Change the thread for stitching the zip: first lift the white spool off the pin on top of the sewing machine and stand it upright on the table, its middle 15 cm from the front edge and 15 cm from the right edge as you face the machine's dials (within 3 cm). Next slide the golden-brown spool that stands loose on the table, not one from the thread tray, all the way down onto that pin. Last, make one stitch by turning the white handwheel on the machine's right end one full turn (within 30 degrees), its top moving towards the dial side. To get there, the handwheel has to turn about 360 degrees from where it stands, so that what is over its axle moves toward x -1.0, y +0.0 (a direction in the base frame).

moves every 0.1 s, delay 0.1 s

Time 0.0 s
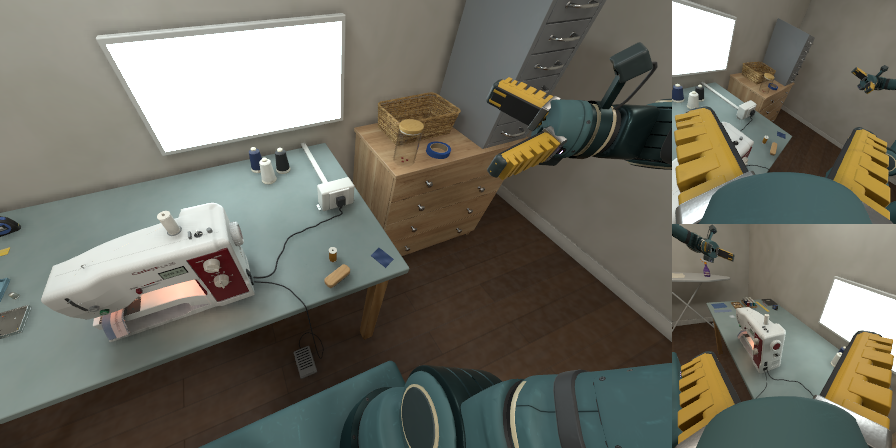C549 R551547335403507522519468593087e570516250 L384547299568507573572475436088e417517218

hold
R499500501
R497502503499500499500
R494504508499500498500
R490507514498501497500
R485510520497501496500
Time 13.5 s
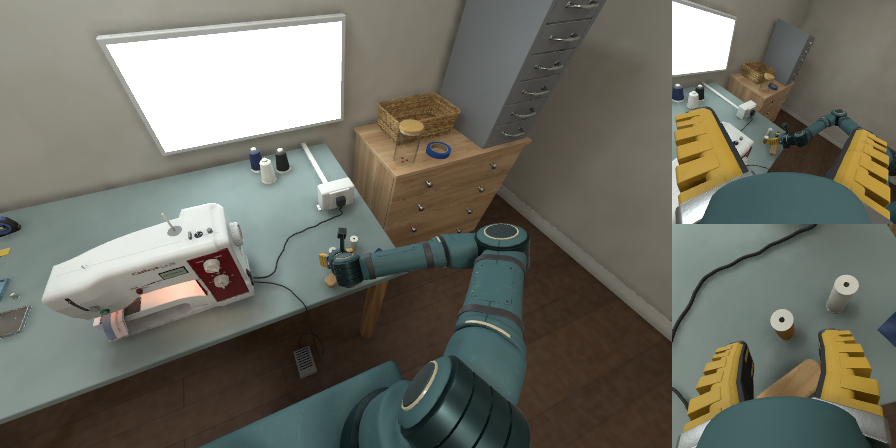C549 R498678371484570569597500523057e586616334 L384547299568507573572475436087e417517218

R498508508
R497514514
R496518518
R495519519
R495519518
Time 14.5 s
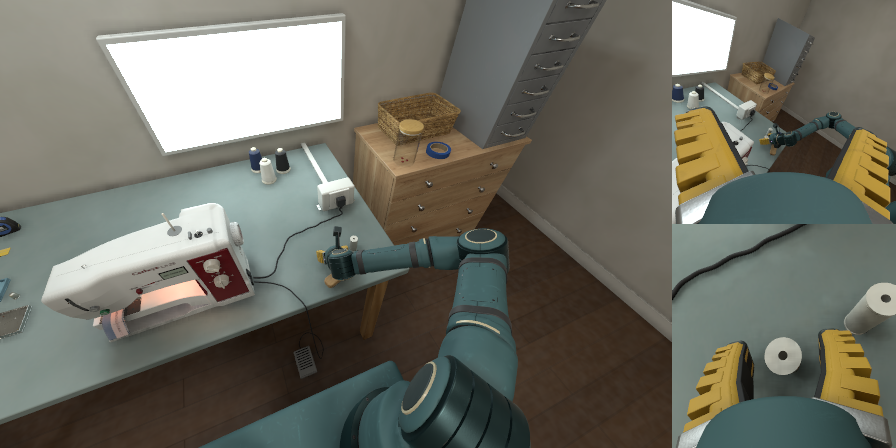C549 R495690383484570569597500523057e580623336 L384547299568507573572475436087e417517218

R501499500500500500460
R501499500500500500460
R500500500500500500460
hold
R500500500500500500460
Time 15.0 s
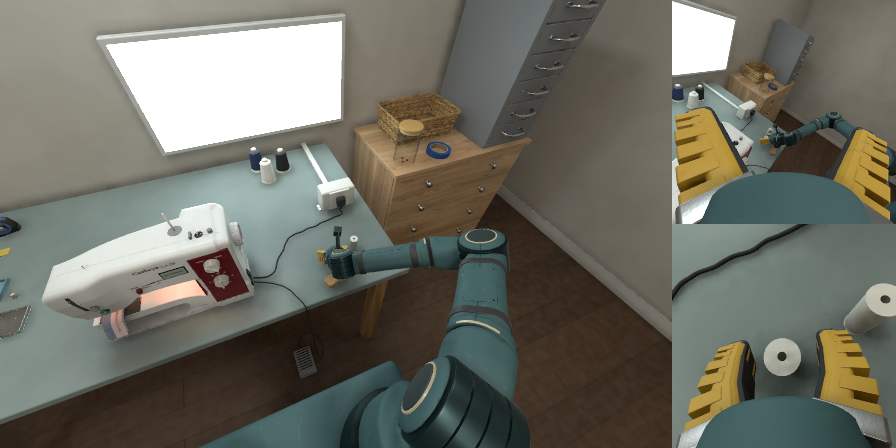C549 R495690383484570569597500523046e580623336 L384547299568507573572475436087e417517218

R500500500500500500466
hold
hold
hold
hold
R499493500
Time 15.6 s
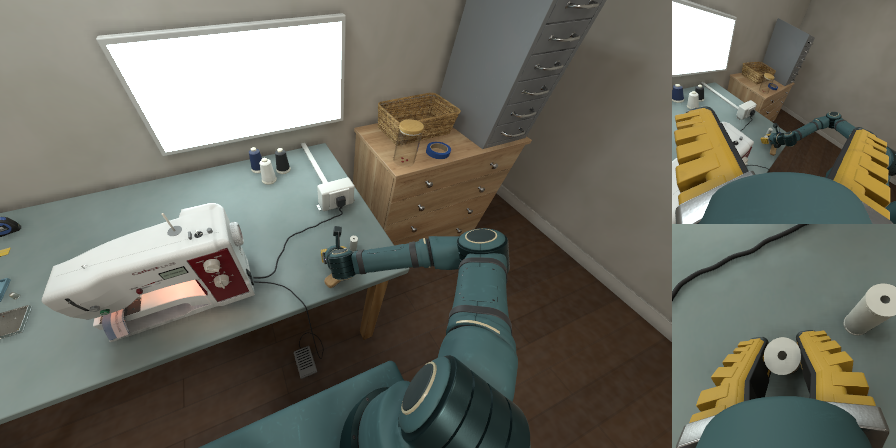C549 R495690383484570569597500523023e580623336 L384547299568507573572475436087e417517218

R498484500
R497472500
R496463499500499500500
R492453498500497500500
R487450497499495500500e499467505
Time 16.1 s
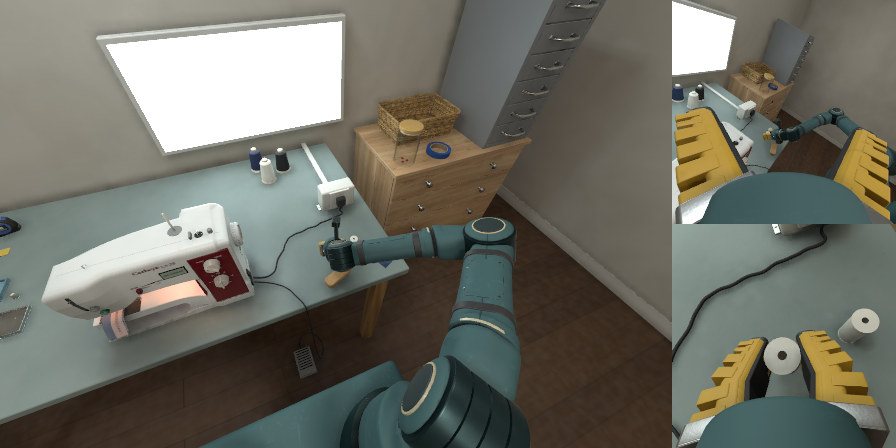C549 R494677383483570569597500524023e581616337 L384547299568507573572475436087e417517218

R482447496500494500500
R479449495500493500500
R476450494500492500500
R473452493500491500500
R472454494500491500500e486471504
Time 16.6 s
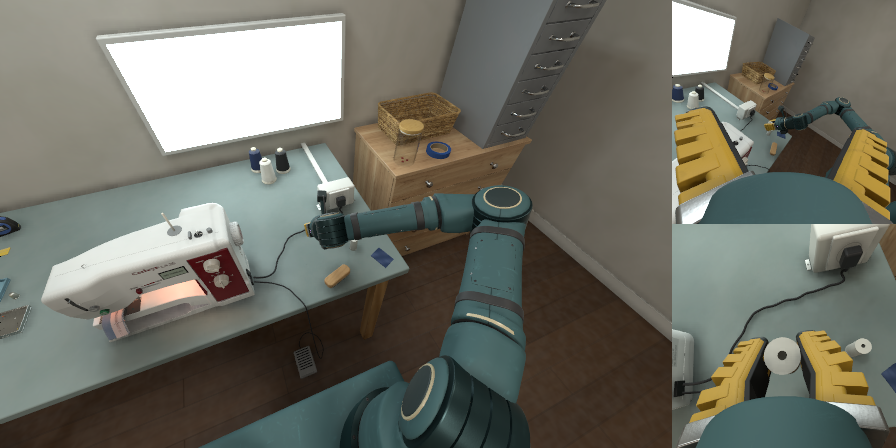C549 R483649380475570566593500536023e578596340 L384547299568507573572475436087e417517218

R471453494500491500500e486471503
R471455493500491500500e485472502
R469454492500490500500e483473502
R468455492500489500500
R466456492500489500500
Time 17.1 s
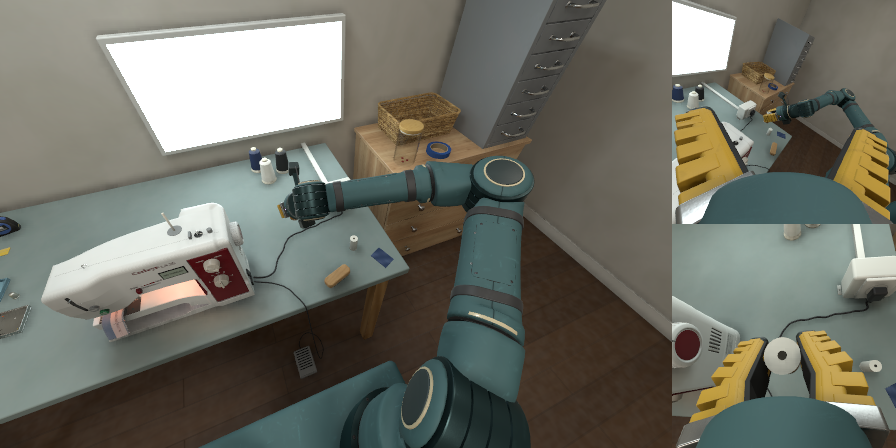C549 R468625376464570561586500551023e570581342 L384547299568507573572475436087e417517218

R464459491500490500500
R461461490500490500500e475484503
R459466489500490500500e471491505
R456471488500490501500
R453477486500490501500
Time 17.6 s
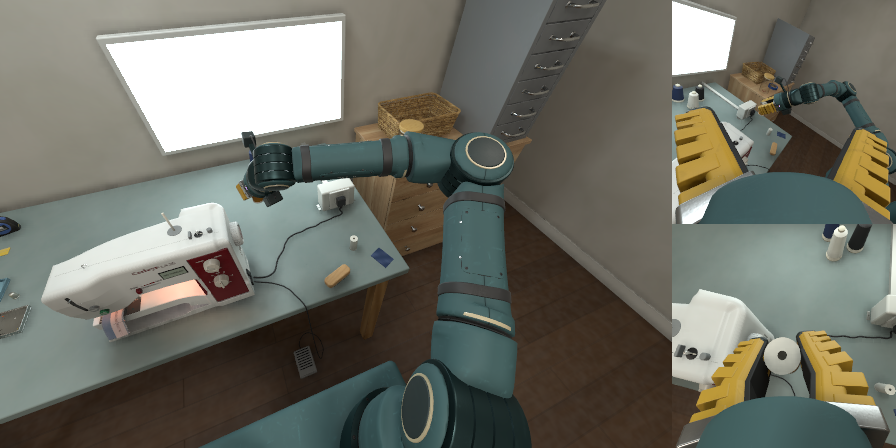C549 R447605370453571553575500567023e556571343 L384547299568507573572475436087e417517218

R450481484500490500500
R449489484500491500500e456501504
R448495484500492500500e454507504
R449500484500493501500e454509502
R448501483500493501500e453506498
